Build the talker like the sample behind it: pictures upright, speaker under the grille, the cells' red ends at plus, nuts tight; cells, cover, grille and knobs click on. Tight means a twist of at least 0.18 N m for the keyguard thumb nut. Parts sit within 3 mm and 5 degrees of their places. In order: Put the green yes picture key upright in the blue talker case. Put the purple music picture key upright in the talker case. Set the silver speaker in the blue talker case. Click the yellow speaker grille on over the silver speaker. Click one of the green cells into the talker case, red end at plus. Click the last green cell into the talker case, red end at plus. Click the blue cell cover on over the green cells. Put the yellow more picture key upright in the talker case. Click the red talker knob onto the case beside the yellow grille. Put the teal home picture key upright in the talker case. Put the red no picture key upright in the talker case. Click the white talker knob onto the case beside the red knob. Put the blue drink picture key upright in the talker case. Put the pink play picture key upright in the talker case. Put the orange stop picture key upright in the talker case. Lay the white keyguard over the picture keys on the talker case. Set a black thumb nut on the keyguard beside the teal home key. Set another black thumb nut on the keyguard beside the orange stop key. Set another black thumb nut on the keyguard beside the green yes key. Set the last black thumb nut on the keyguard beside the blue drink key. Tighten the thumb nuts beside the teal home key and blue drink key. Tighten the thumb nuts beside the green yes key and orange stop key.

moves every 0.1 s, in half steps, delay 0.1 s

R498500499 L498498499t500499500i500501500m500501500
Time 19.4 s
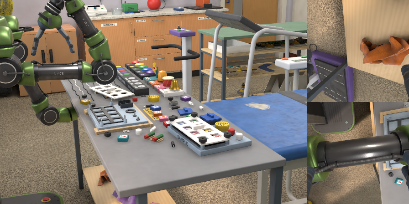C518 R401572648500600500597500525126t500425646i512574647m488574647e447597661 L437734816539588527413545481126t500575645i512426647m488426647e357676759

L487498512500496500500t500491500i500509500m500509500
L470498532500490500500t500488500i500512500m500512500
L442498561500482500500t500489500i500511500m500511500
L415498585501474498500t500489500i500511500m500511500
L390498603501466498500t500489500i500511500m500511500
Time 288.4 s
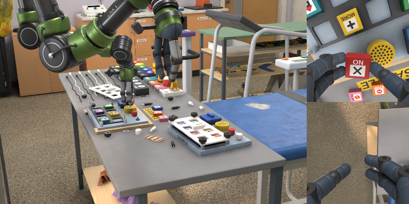C518 R510560486500600500465500594020t500481645i512518647m488518647e437553530 L473626648500600497516503599031t500524645i512475646m488476647e383556645

L419530538500450503500
L455538522500472503500
L482530508
L493516502502496501500
hold
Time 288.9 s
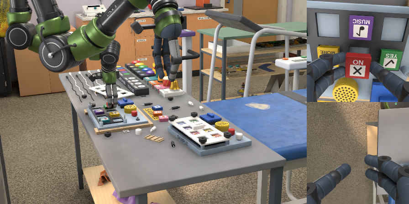C518 R509560486500600500465500594020t500481645i512518647m488518647e438553530 L454631658501600497472503596031t500524645i512475646m488476647e374556646

hold
hold
hold
L499504502
L499508502
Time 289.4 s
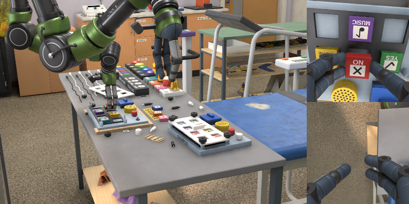C518 R510560486500600500465500594020t500481645i512518647m488518647e437553530 L453632658501600498471502596031t500524645i512475646m488476647e374556646

L499512502
L496512502
L497512500
L497512500
L497512500
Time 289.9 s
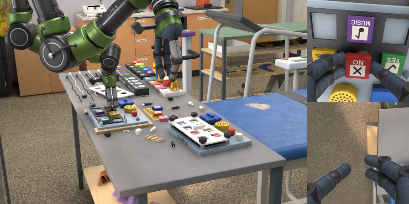C518 R510560486500600500465500594020t500481645i512518647m488518647e437553530 L453634658500600498471502596031t500524645i512475646m488476647e374556646

L499510502
L499506502
L499504502
hold
hold
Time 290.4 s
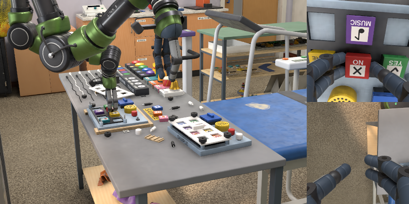C518 R510560486500600500465500594020t500481645i512518647m488518647e437553530 L453636658500600498471502596031t500524645i512475646m488476647e375556646

Lt500493498i500506498m500507498
L497500500t500498500i500502500m500502500
Lt500501500i500499500m500499500
L497494500t500502500i500498500m500498500
L497476500t500504500i500497500m500497500
L502454494500504500500i500497500m500497500
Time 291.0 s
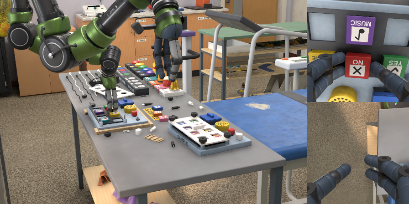C518 R510560486500600500465500594020t500481645i512518647m488518647e437553530 L453636658500600498471502596035t500526645i512473647m488474647e375556646

L522444466500516500500i500498500m500497500
L545446433498532499500
L565464403498544499500t500501500
L576482388498552499500m500500499
L579496381497556500500
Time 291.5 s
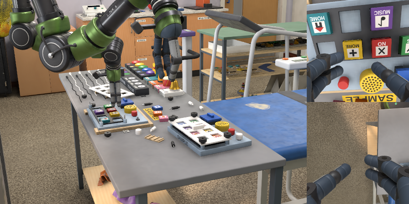C518 R509560486500600500465500594020t500481645i512518647m488518647e437553530 L461626646501600498490502599041t500529645i512471647m488471647e377556646

L581498379497558500500
L579500381497558500500
L577502387497554500500
L567514402497546500500
L552526421498534499500
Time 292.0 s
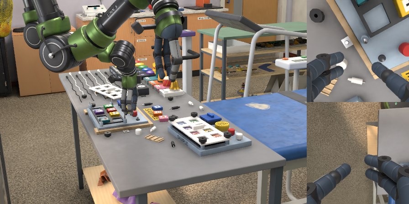C518 R510560486500600500465500594020t500481645i512518647m488518647e437553530 L478626619498600497532503595041t500529646i512471647m488471646e394555639

L531536452498522499500
L513536479
L500526497
hold
hold
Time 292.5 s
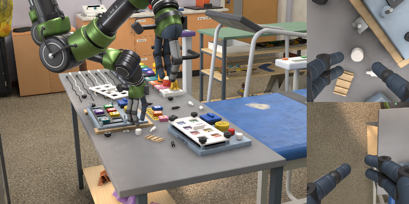C518 R510560486500600500465500594020t500481645i512518647m488518647e437553531 L484633610498600497544504589041t500529646i512471647m488471646e403552633

hold
hold
L499508502t500498500i500503500m500503500
L499518502t500497499i500503499m500502500
L497528500t500498500i500502500m500502500
L497530500t500497500i500502500m500501500
